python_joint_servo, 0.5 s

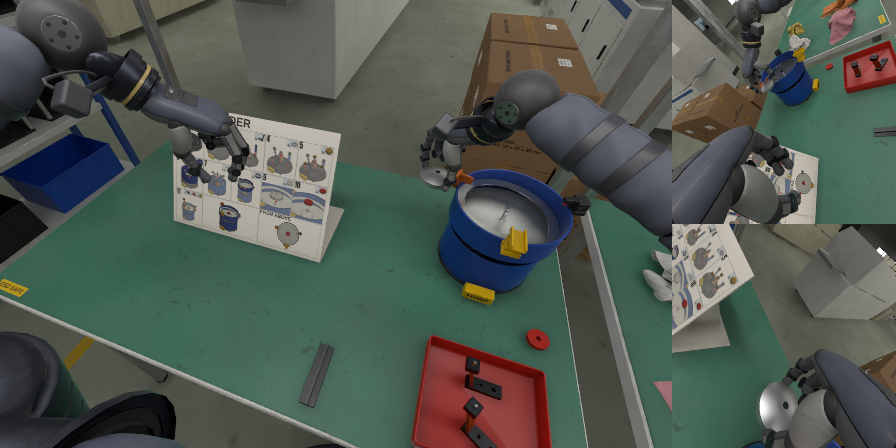R joints 83 19 -75 78 69 -65 18, 642 9 1053, 1 0 -100, 77 64 1, 38, tips 15 11 124, 15 82 125, 7 45 63, -10 42 56, -22 42 51. L joints 72 87 -53 116 113 -75 -25, 419 330 1133, 0 0 -100, -57 82 0, 25, tips 15 -27 124, 23 -67 125, 6 -67 125, -10 -41 66, -22 -39 60. Torso joints 727. Base. Head 20 48. Camera 124 28 1437, 63 23 -74, 34 -94 0
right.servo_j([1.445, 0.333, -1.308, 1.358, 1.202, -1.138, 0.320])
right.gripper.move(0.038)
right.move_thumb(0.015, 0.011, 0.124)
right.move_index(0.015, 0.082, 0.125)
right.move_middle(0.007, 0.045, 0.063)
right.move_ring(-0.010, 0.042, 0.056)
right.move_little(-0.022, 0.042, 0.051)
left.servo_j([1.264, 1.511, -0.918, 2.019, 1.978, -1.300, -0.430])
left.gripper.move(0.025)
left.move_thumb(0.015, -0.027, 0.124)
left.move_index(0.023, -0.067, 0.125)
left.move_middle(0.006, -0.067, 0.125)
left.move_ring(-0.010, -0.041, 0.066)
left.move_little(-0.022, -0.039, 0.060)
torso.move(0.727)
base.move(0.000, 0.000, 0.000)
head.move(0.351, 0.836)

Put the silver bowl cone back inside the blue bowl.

right.servo_j([1.383, 0.600, -1.241, 1.402, 1.333, -1.114, 0.063])
right.gripper.move(0.023)
right.move_thumb(0.016, 0.029, 0.122)
right.move_index(0.017, 0.064, 0.123)
right.move_ring(-0.011, 0.043, 0.056)
right.move_little(-0.021, 0.041, 0.052)
left.servo_j([1.259, 1.516, -0.921, 2.021, 1.978, -1.292, -0.436])
left.move_thumb(0.015, -0.026, 0.124)
left.move_little(-0.022, -0.040, 0.059)
torso.move(0.730)
